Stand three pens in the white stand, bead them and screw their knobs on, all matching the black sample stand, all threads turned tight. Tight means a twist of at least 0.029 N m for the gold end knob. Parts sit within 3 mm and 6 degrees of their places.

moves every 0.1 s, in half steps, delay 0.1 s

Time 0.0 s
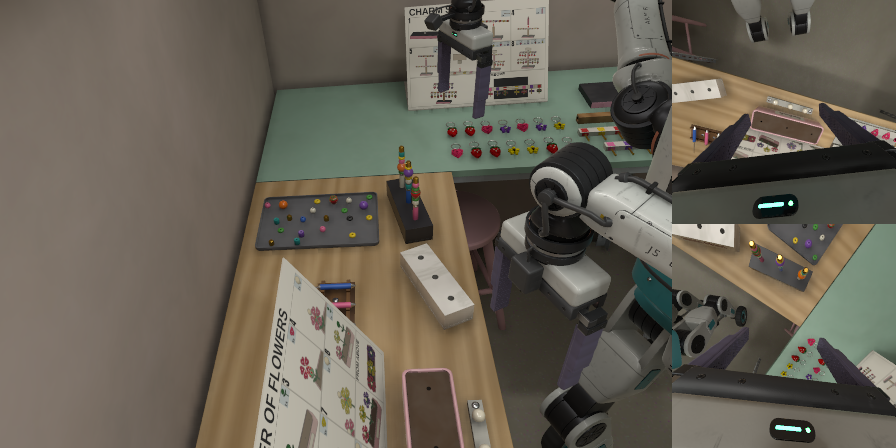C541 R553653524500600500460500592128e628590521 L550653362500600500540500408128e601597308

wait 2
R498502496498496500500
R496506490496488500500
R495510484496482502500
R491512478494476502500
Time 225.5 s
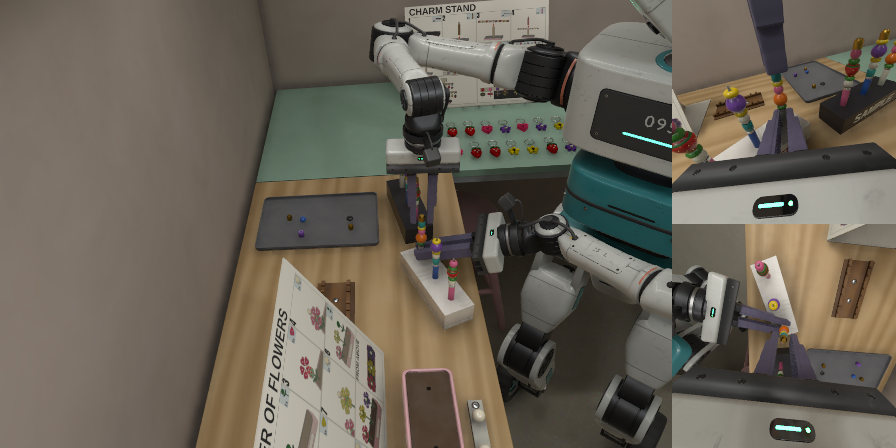C541 R525677455500600500400500509021e516618529 L522699455410535527528500596011e622659375

hold
hold
R500500500500524500500
R500500500500568500500
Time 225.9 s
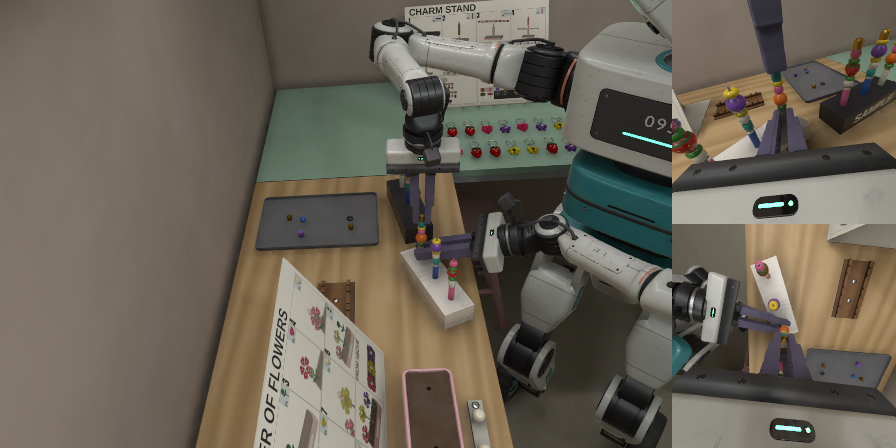C541 R525677455500600500401500511012e516618529 L522699455410535527528500596011e622659375

R500500500500598500500e502492500
R500500500500608500500
R498500500500608500500
R498500500500608500500
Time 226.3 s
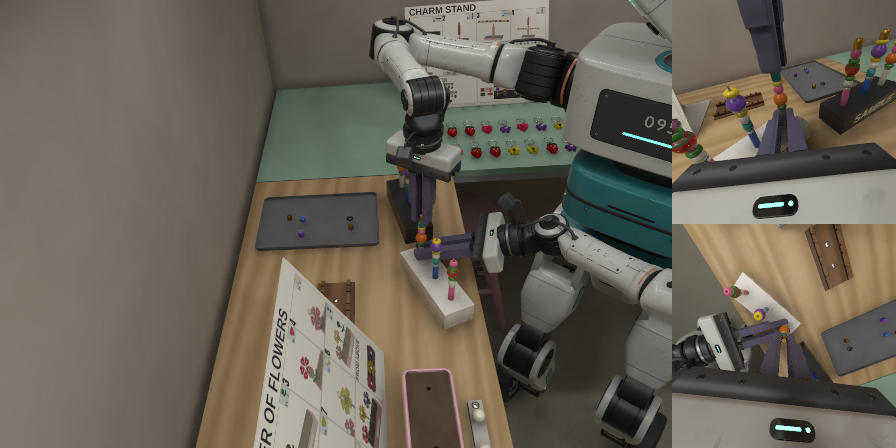C541 R525677455500600500426500567012e516617529 L522699455410535527528500596011e622659375

R500500500500608500500
R500500500500608500500
R500500500500608500500e500496498
R498500500500608500500
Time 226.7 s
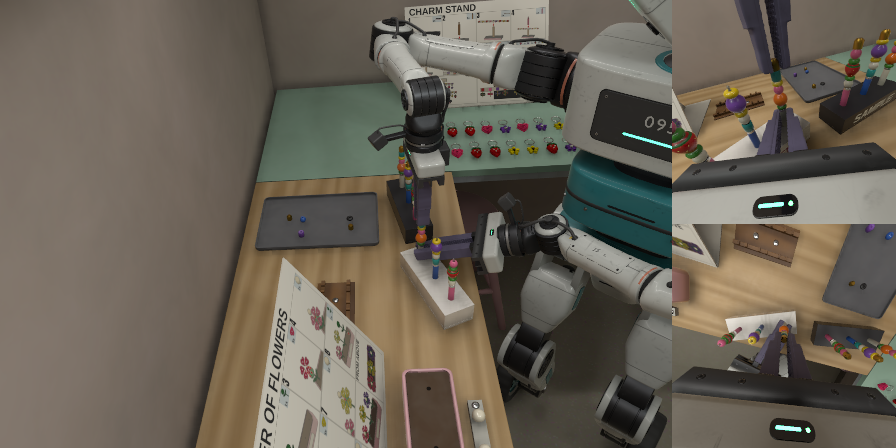C541 R525677455500600500499500600012e516618529 L522699455410535527528500596011e622659375

R500500500500608500500
R500500500500608500500
R500500500500608500500e502492502
R500500500500608500500
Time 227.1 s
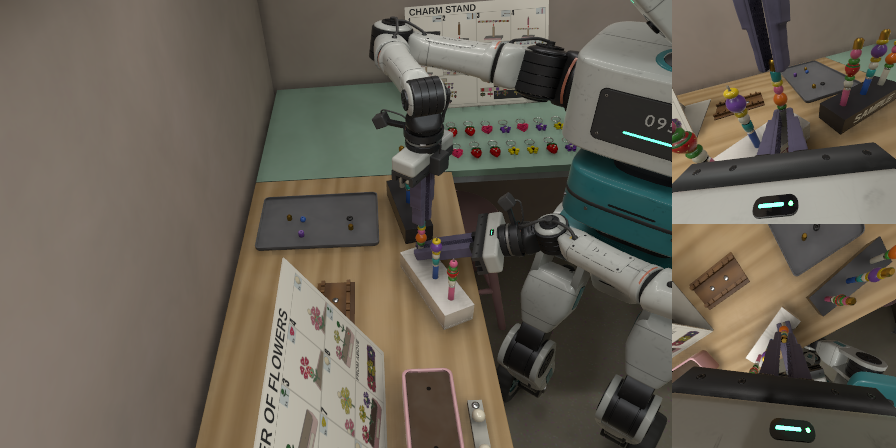C541 R525677455500600500573500569012e516617529 L522699455410535527528500596011e622659375

R500500500500608500500
R500500500500608500500
R500500500500608500500
R500500500500608500500
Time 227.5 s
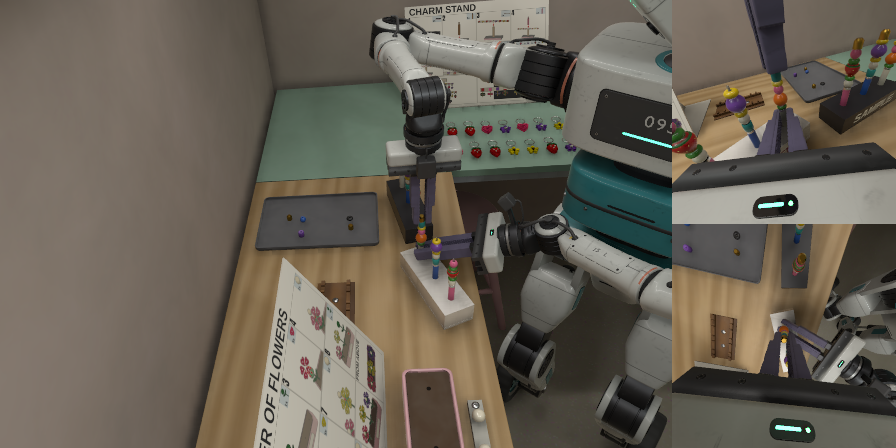C541 R525677455500600500599500483012e516617529 L522699455410535527529500596011e622659375

R500500500500608500500
R500500500500608500500e502492504
R500500500500608500500
R500500500500608500500
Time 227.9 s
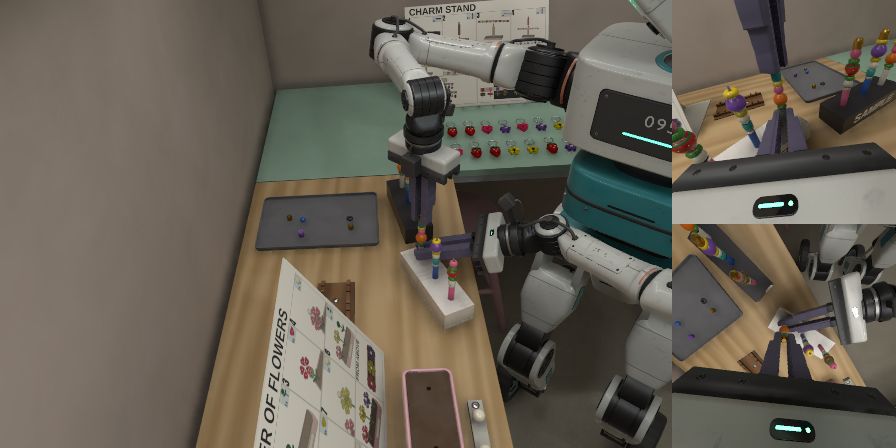C541 R525677455500600500563500422012e516616529 L522699455410535527529500596011e622659375

R500500500500608500500
R500500500500608500500
R500500500500608500500
R500500500500608500500e500496498
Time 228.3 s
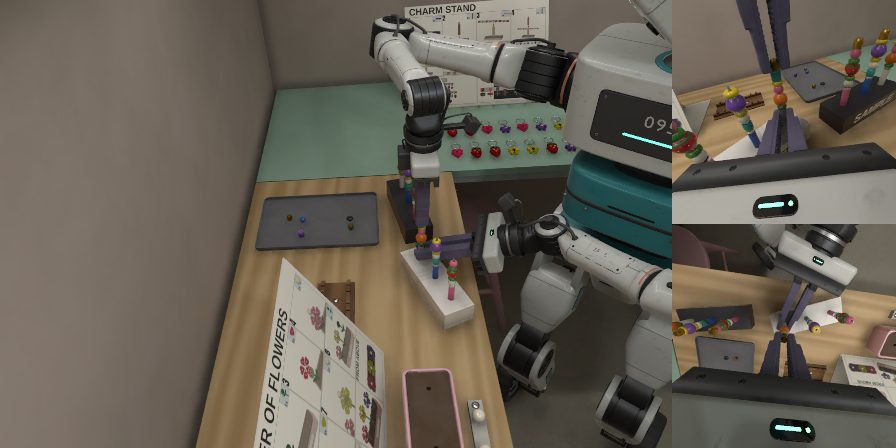C541 R525677455500600500476500403012e516616529 L522699455410535527529500596011e622659375

R500500500500608500500
R500500500500608500500
R500500500500584500500
R500500500500540500500
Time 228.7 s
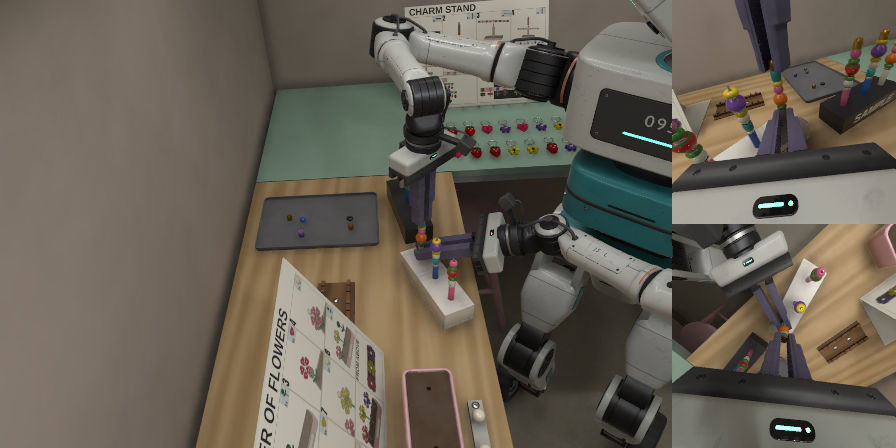C541 R525677455500600500414500450012e516616529 L522699455410535527528500596011e622659375

hold
hold
R500500500500500500510
R500500500500500500509
hold
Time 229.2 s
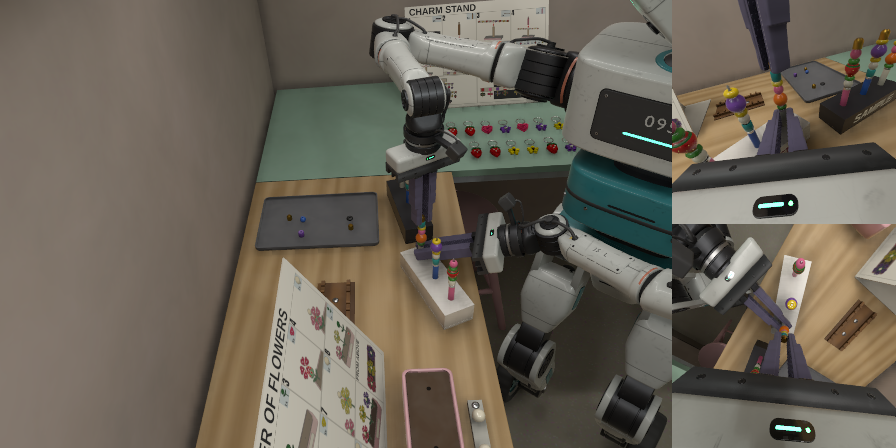C541 R525677455500600500409500458012e516616529 L522699455410535527528500596011e622659375

hold
R498500500500492500500
R498500500500454500500e502492500
R500500500500414500500
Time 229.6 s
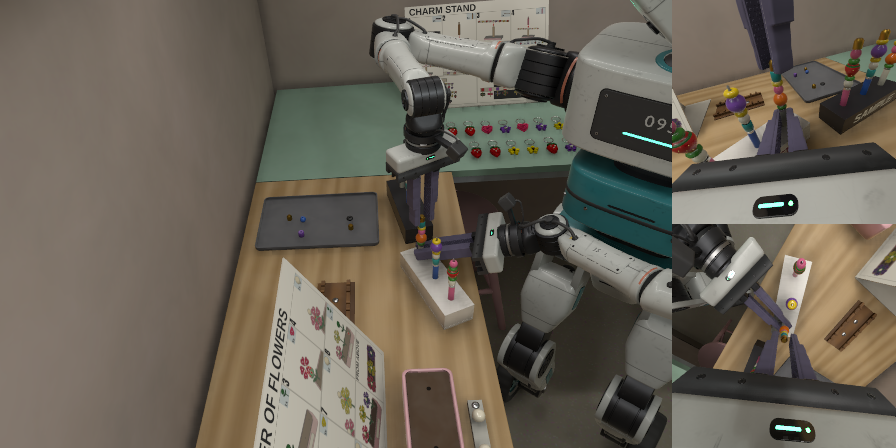C541 R525677455500600500410500456021e516616529 L522699455410535527528500596011e622659375

R500500498500396500500
R500502500500392500500
R498500500500390500500
R500500500500392500500
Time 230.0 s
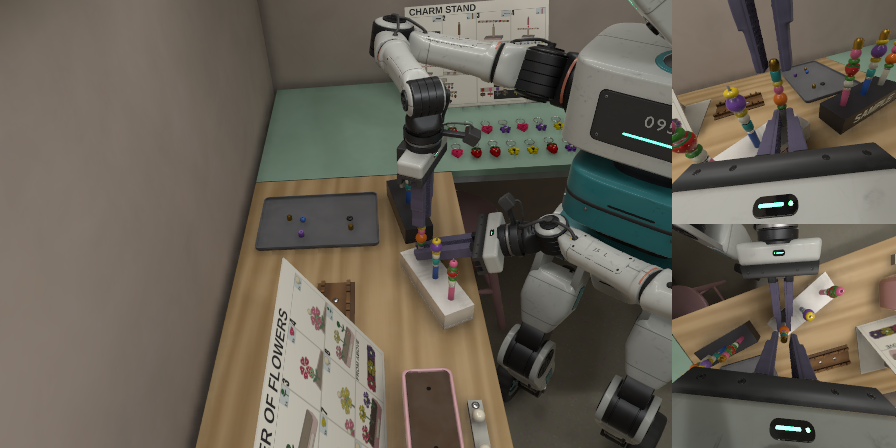C541 R525677455500600500472500404021e516616529 L522699455410535527528500596011e622659375

R500500498500392500500
R500500500500392500500e500498500
R500500500500392500500
R500500500500392500500
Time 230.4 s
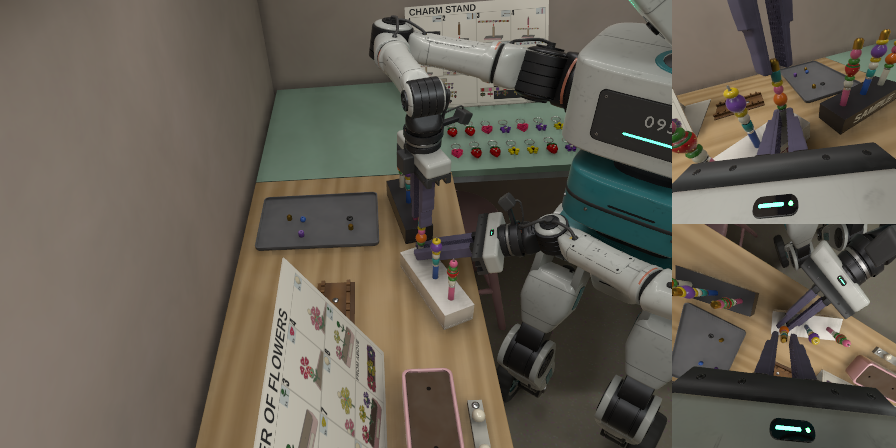C541 R525677455500600500551500414021e516616529 L522699455410535527528500596011e622659375

R500500500500392500500
R500500500500392500500e502496504
R498500500500392500500
R500500500500392500500
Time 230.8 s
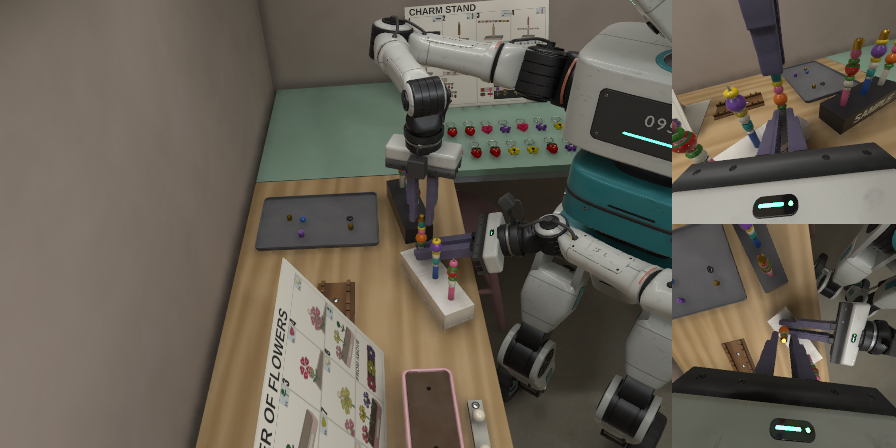C541 R525677455500600500595500469021e516616529 L522699455410535527528500596011e622659375

R500500500500392498500
R500500500500392498500
R500500500500392500500
R500500500500392500500e500496500
